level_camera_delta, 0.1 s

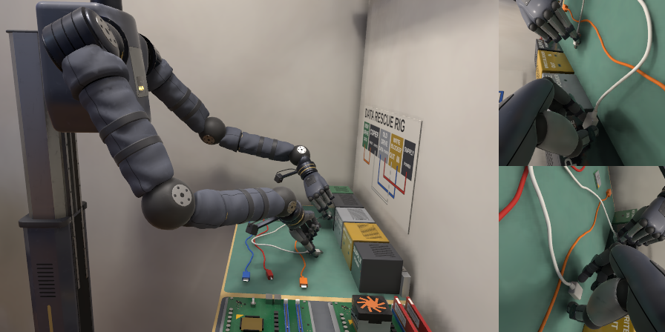R 183 450 975, 58 82 -1, 1 0 100, 18, tips 15 24 124, 15 70 125, 6 43 74, -10 40 66, -22 39 60. L 259 421 1176, 57 81 -11, 18 1 98, 3, tips 23 -35 123, 16 -60 126, 6 -45 62, -10 -43 56, -22 -42 51. Base. Camera 466, 0 22 98, 100 -2 0

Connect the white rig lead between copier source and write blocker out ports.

R502502500500500500499t500500500i500500500m500500500r500500500l500500500 L505501500500500499497t498473488i505533484m500500500r499499499l500500500 B500500500
